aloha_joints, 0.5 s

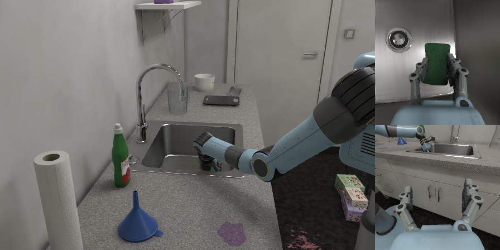R joints 8 38 63 -58 81 -104, 466 -352 931, 41 90 -15, 91 -41 3, 104. L joints 37 -1 50 -153 69 -57, 635 127 824, 30 -44 -84, -79 -61 4, 41. Torso joints 525. Camera -293 953 1537, 74 -56 -37, -60 -80 -1
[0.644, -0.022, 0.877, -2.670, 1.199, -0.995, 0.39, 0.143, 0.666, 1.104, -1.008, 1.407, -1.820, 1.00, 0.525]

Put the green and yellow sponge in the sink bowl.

[0.730, -0.055, 0.558, -2.669, 0.991, -1.098, 0.68, 0.144, 0.666, 1.102, -1.007, 1.409, -1.821, 1.00, 0.525]
